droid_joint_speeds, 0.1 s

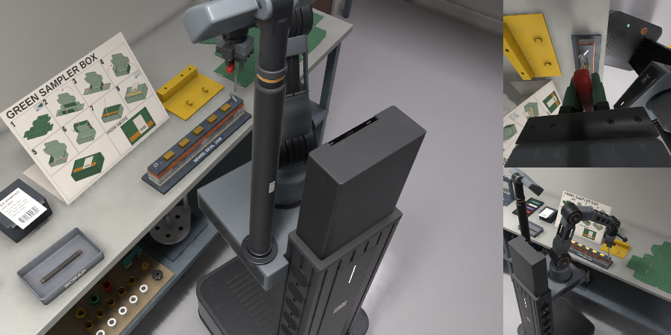R joints 15 8 119 0 54 -130, 417 -94 202, -1 0 -100, -90 -44 1, 17. Torso joints 490. Base. Camera -544 569 1168, 50 -38 -77, -59 -81 2

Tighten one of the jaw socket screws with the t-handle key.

[0.01, -0.02, 0.02, 0.00, -0.01, -0.02, 1.00, 0.000, 0.000, 0.000, 0.00]
